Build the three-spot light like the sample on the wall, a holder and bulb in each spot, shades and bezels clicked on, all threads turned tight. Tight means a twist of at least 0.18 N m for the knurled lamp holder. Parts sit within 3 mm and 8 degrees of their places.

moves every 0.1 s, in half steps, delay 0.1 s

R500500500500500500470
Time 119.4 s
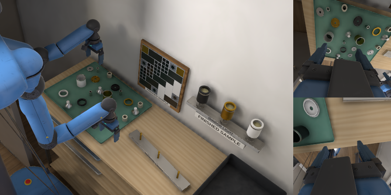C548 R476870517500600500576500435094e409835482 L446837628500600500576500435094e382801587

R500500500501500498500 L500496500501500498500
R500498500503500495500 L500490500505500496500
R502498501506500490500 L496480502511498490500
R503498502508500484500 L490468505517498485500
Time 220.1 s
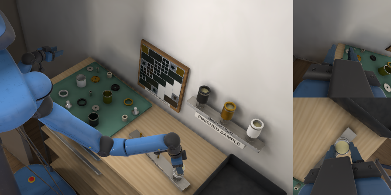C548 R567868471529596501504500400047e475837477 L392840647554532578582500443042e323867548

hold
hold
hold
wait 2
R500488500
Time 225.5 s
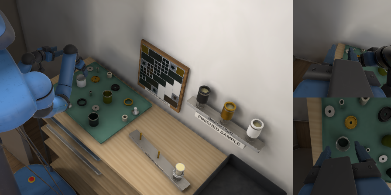C548 R423872634514596526588500453078e410843544 L392840647554532578582500443042e323867548

R501538498
R501552498
R499550497
R498538499
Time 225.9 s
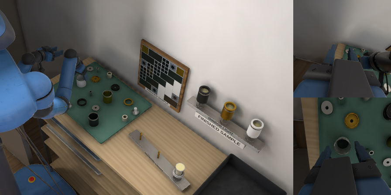C548 R423881634514596526588500453078e410845542 L392840647554532578582500443042e323867548

R500524500
R500516500
R500508500
hold
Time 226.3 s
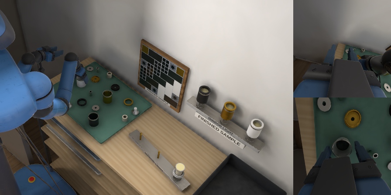C548 R423887634514596526588500453078e410846541 L392840647554532578582500443042e323867548

hold
R498500499500500500466
hold
hold
hold
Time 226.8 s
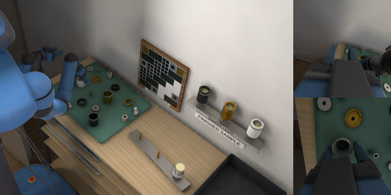C548 R423887634514596526588500453062e410846540 L392840647554532578582500443042e323867548

hold
hold
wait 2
R503486499
R505470496500502500500
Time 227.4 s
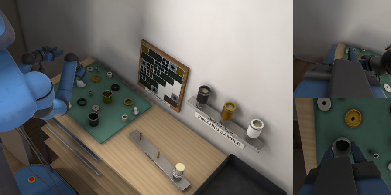C548 R423887634514596526588500453057e410846540 L392840647554532578582500443042e323867548

R513452487502504501500
R524440473504508500500
R544440454508510498500
R558450440513510499500
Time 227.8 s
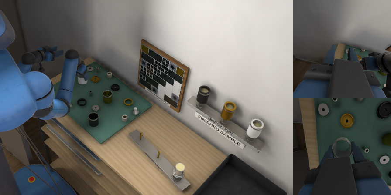C548 R427876630515595528586501450057e411847539 L392840648554532578582500443042e323867548

R566462431516510498500
R570472428519510496500
R573480428520512494500
R574484426519512493500
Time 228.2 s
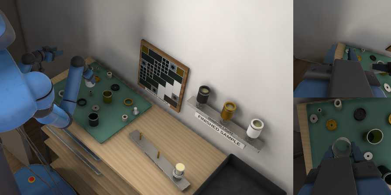C548 R441868615519590539583507444057e416855527 L392840647554532578582500443042e323867548

R575486424518512490500
R575486424518512490500
R576484423515512491500
R576484423511512490500
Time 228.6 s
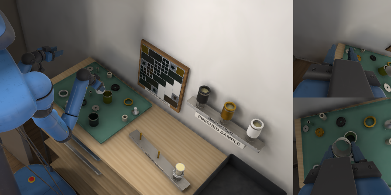C548 R457864598529582549578510438057e417862510 L392840647554532578582500443042e323867548

R576484423509512489500
R576486423508512488500
R576486423506512487500
R574484422503514488500
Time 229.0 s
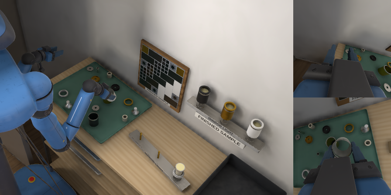C548 R474861581539576552573509432057e417865498 L392840647554532578582500443042e323867548

R575484420500514488500
R575486420500514488500
R576486418498514489500
R576486418495514490500
